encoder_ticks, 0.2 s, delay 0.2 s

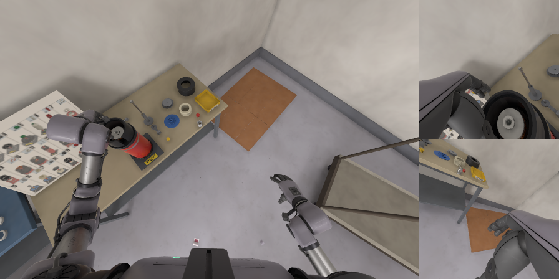R joints -53 35 131 7 -38 22, 230 -340 173, 0 0 -100, 99 15 0, 96, tips 15 -12 123, 26 105 124, 5 106 125, -16 106 122, -40 102 103. L joints 8 36 122 10 -99 47, 466 459 375, 3 3 -100, -79 -61 -4, 96, tips 15 11 123, 26 -104 125, 5 -102 126, -11 -40 66, -27 -37 59. Torso joints 558. Base. Camera 215 1 924, 35 1 -94, 2 -100 0
1442,2443,3540,2128,1613,2302,96,15,-12,123,26,105,124,5,106,125,-16,106,122,-40,102,103,2134,2461,3436,2163,927,2585,96,15,11,123,26,-104,125,5,-102,126,-11,-40,66,-27,-37,59,558,0,0,2048

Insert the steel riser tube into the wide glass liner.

1442,2443,3540,2128,1612,2302,96,15,-12,123,26,105,124,5,106,125,-16,106,122,-40,102,103,2137,2460,3432,2166,930,2579,96,15,10,124,26,-103,125,5,-106,126,-11,-40,66,-27,-37,59,558,0,0,2048
